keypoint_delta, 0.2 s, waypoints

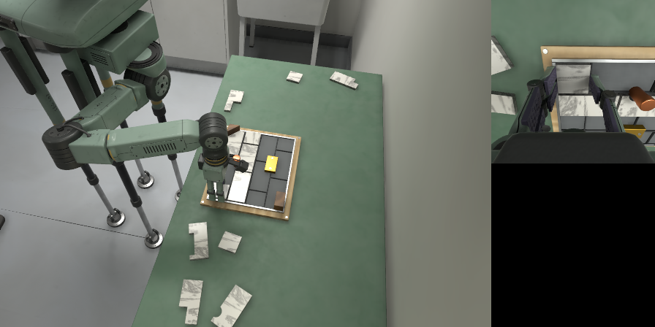R -76 904 580, 0 100 -1, 20 0 98, 49. Base. Camera 942, 0 80 59, 100 0 0

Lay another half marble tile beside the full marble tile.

R500500500497499485503499515 B500500500
